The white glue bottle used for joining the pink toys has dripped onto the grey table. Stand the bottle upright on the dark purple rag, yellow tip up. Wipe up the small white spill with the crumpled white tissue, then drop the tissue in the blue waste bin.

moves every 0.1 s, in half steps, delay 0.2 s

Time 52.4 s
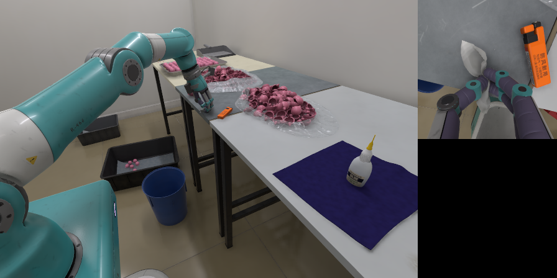C533 R494577418528596508569485429000t500496622i510502625m490504623e452525353

hold
hold
R499510503
R495496498
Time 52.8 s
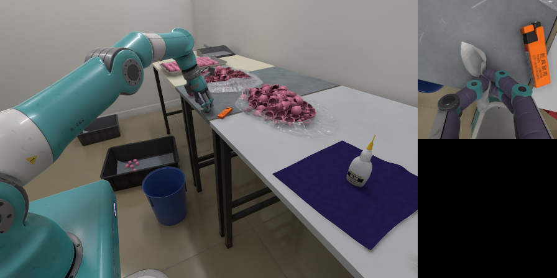C533 R494577418529596508569485429000t500496622i510502624m490504623e452525353

R492480493
R493466490
R494458487t500512493i500487493m500490495
R494458487t500508496i500490495m500493497
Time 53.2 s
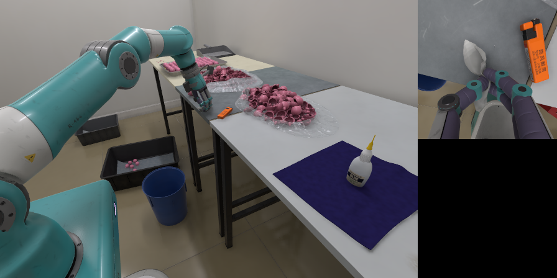C533 R493574417528596508569485429000t500496622i510502624m490503623e451520352

R494460487
R496476491
hold
hold
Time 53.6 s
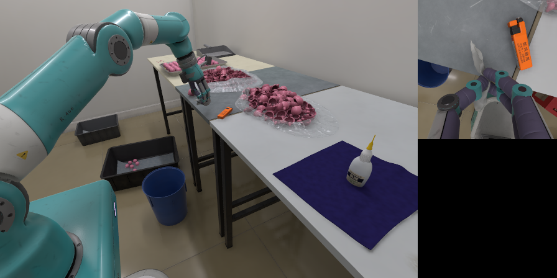C533 R492566415528596508569485429000t500496622i510502624m490502623e450514350

hold
hold
hold
R464500518506486504500
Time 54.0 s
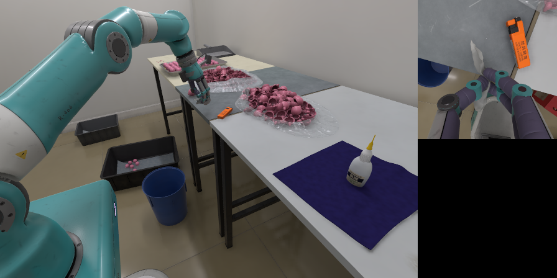C533 R492567415528596507569485429000t500496622i510502624m490502623e450513350

R429502536513472505500
R410502544516464506500
R412506544516464506500t500510495i500489495m500492496
R413516545514466507500t500512494i500488494m500490495
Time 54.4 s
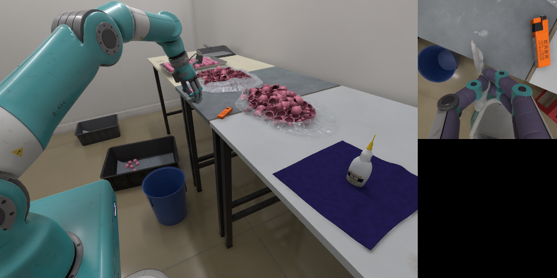C533 R480567421523596518579492440000t500496622i510502624m490503623e445508348

R413526545513468505500t500513493i500487493m500489495
R415540545511470504500t500515492i500486492m500488494
R417548544510472502500t500516491i500484492m500487493
R417558544509472500500t500517490i500484491m500486492
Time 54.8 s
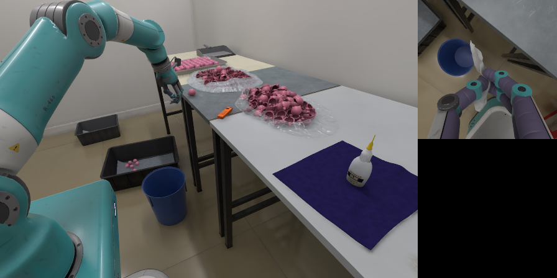C533 R462572430515594531591499459000t500496622i510502624m490503623e439507350

R418564543508474499500m500486493
R423568539508476499500
R429572536508478499500
R438578532508480499500
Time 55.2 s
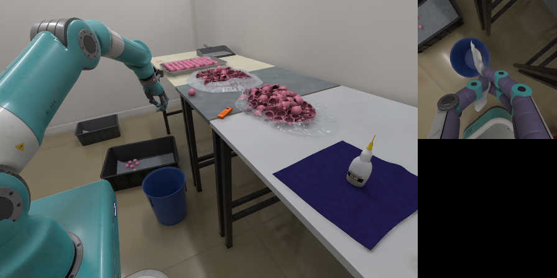C533 R445585439509592538597500477000t500496622i510501624m490502623e432514355

R445586529508482499500
R454592525511484500500
R461598520511486500500
R470602516509490500500
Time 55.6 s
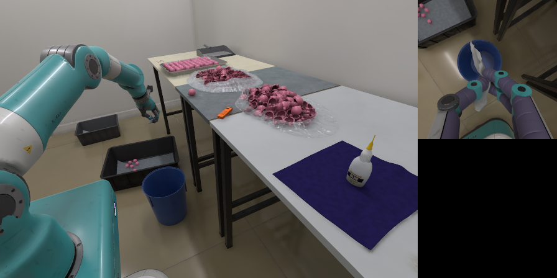C533 R433602445505590544599500490000t500496622i510501624m490502623e428526359

R475606513509490500500
R477608512509490500500
R479602512508492499500
R487566506506496499500
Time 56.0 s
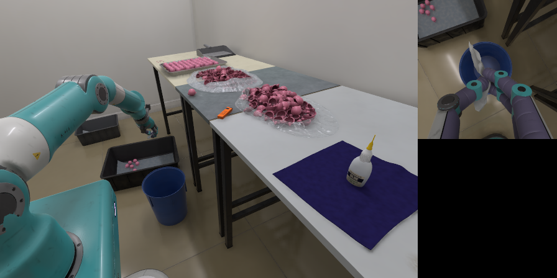C533 R427624448501587549600500497000t500496622i510501624m490502623e426544362

R496526502
R500502500t500514492i500486493m500488494
Rt500509495i500490495m500492496
Rt500508496i500492496m500493497
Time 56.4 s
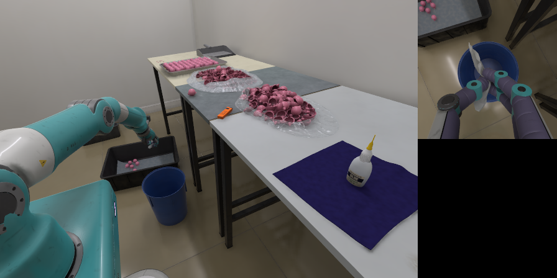C533 R425632449501586551600500499000t500496622i510501624m490502623e425553361

hold
hold
hold
R500502500
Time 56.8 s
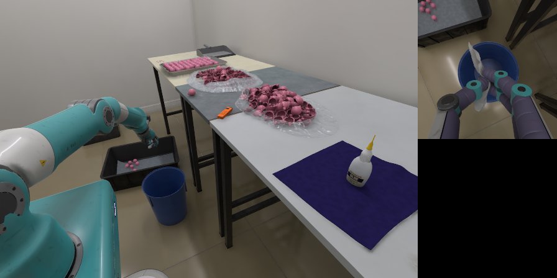C533 R425632449501586552600500499000t500496622i510501624m490502623e425553361

R500510500e500512500
R500524500e500524500
R500538500e500538500
R500548500e500550500
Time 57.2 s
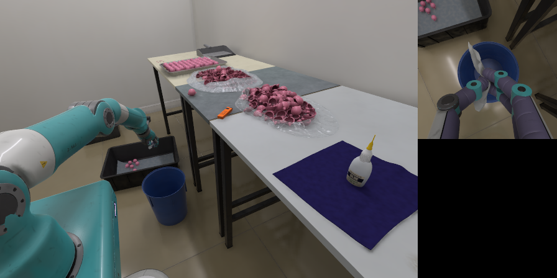C533 R425635449501586552600500499000t500496622i510501624m490502623e425556361

R500552500e501558497
R500544500e502546499
R500542500e500542500
R500542500e500542500
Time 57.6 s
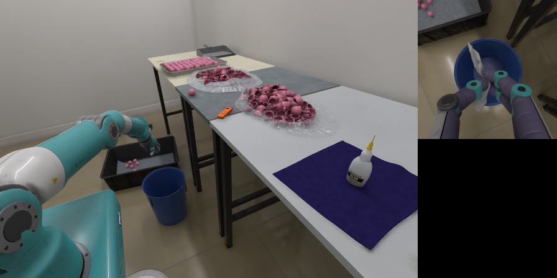C533 R425645449500586552600500499000t500496622i510501624m490502623e425566361

R500540500e500540500
R500540500e500540500
R500542500e500544500
R500542500e500542500
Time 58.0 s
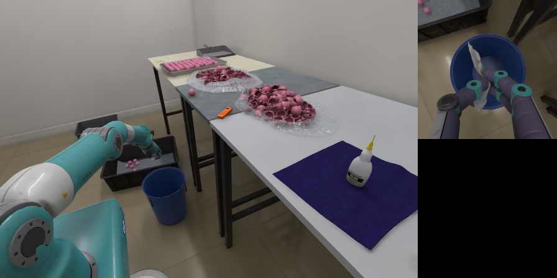C533 R425653449501586552600500499000t500496622i510501624m490502623e425574361

R500540500e500540500
R500540500e500540500
R500538500e500538500
R500538500e500540500
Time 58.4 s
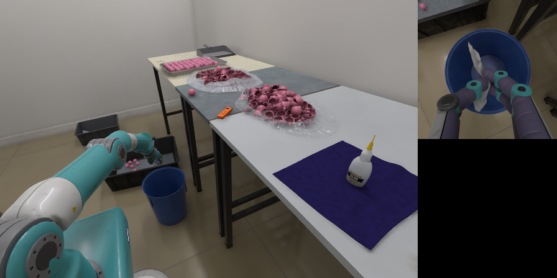C533 R425662449501586552600500499000t500496622i510501624m490502623e425583361

R500538500e500540500
R500536500e500536500
R500534500e501532502
R500528500e501524502
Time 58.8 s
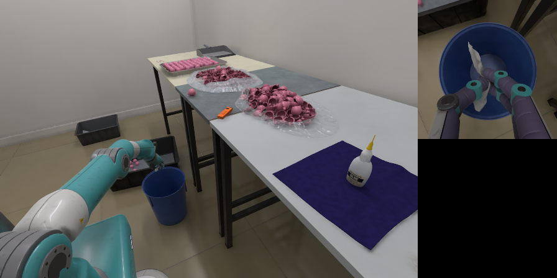C533 R425670449501586552600500499000t500496622i510501624m490502623e425591361

R500518500e501514502
hold
hold
hold
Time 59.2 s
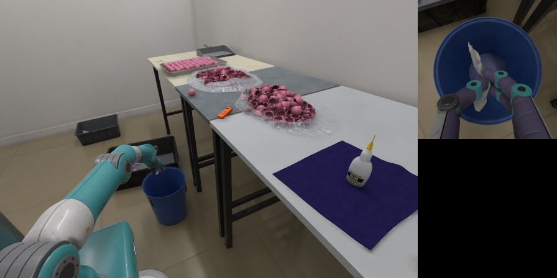C533 R425674449501586552600500499000t500496622i510501624m490502623e425595361

hold
hold
Rt500506497i500494497m500495498
Rt500495500i500506500m500506500
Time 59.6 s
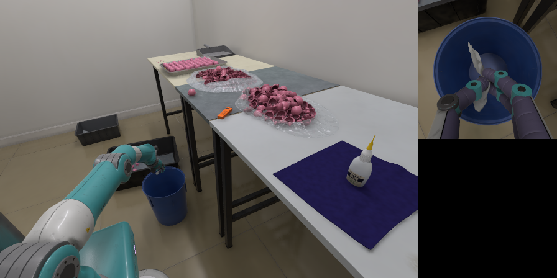C533 R425674449501586552600500499000t500496622i510501624m490502623e425594361

Rt500484500i500516499m500516500
Rt500479500i500520499m500520500
Rt500478500i500519499m500520500
Rt500487500i500516500m500514500
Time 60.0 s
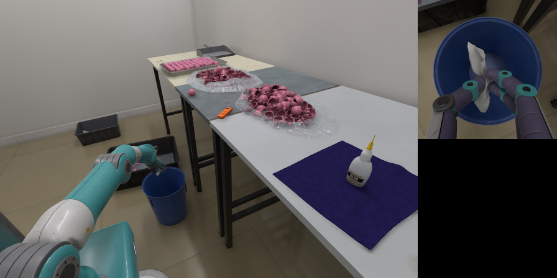C533 R425674449501586552600500499013t500485622i510511623m490513623e425595361

Rt500494500i500510500
hold
R500490496t500498500i500504500m500503500
R501468487
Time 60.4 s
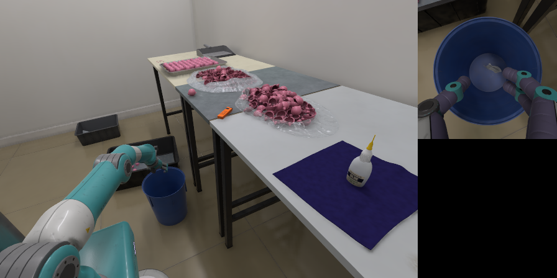C533 R425674449501586552600500499040t500472622i510526623m490526623e425595361

R501450478t500496500i500504500m500504500
R500442476t500497500
R500444476t500496500i500505500m500505500
R500444476
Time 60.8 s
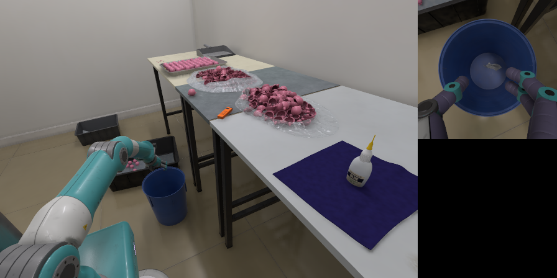C533 R425665445501585552600500499046t500469622i510529623m490529623e425580362

R499454478
R500474489i500501500m500501500
hold
hold
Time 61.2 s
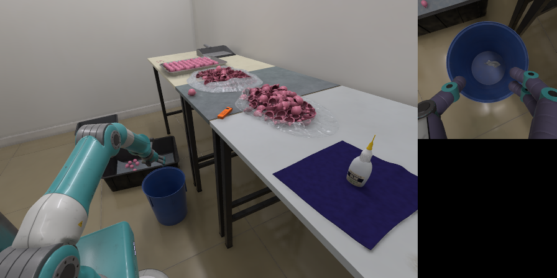C533 R425656442501585552600500499051t500467622i510533623m490533623e425568359

hold
hold
hold
hold
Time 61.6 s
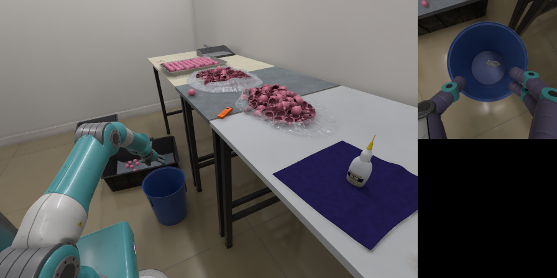C533 R425656442501586552600500499052t500467622i510533623m490533623e425568360

hold
hold
hold
hold
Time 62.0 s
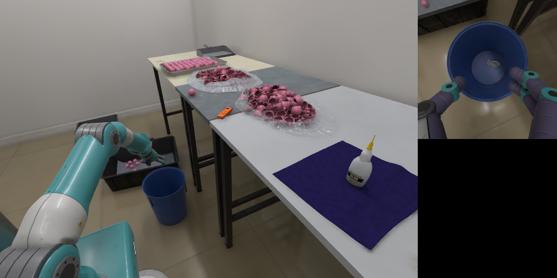C533 R425656442501586552600500499052t500467622i510533623m490533623e425568360

hold
hold
hold
hold
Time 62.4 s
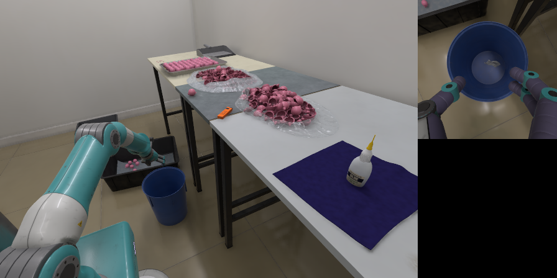C533 R425656442501586552600500499052t500467622i510533623m490533623e425568360

hold
hold
hold
hold
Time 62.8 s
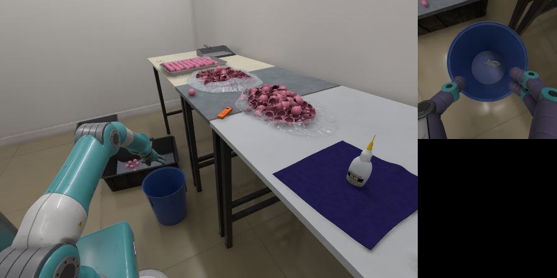C533 R425656442501586552600500499052t500467622i510533623m490533623e425568360

done
